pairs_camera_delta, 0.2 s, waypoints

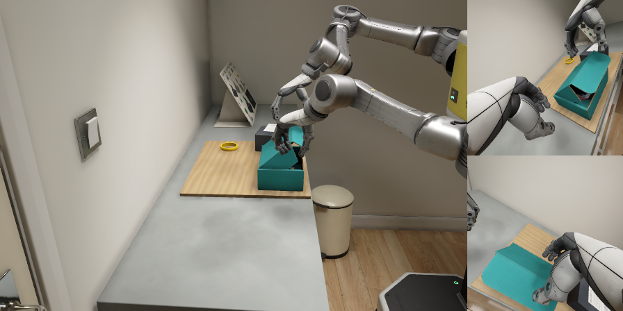R 194 -123 1303, 8 97 24, -99 4 16, 71, tips 11 7 134, 25 94 136, 6 95 136, -11 96 131. L 172 -17 1102, 5 85 53, 79 29 -54, 30, tips 15 -28 135, 25 -74 135, 7 -74 135, -11 -74 131. Base. Camera 1449, -3 -93 -38

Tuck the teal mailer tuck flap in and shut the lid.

R: position x=+12 y=+34 z=+14 rotation rx=+0.8 ry=-2.3 rz=+5.7 grip=-19 thumb thumb_x=+2 thumb_y=+10 thumb_z=+0 index index_x=+0 index_y=-11 index_z=+0 middle middle_x=+0 middle_y=-12 middle_z=+0 ring ring_x=+0 ring_y=-12 ring_z=+0 | L: position x=+0 y=+0 z=+0 grip=-1 thumb thumb_x=+0 thumb_y=+0 thumb_z=+0 index index_x=+1 index_y=+0 index_z=+0 middle middle_x=+0 middle_y=+1 middle_z=+0 ring ring_x=+0 ring_y=+0 ring_z=+0 | base forward=+0 left=+0 turn_left=+0.0
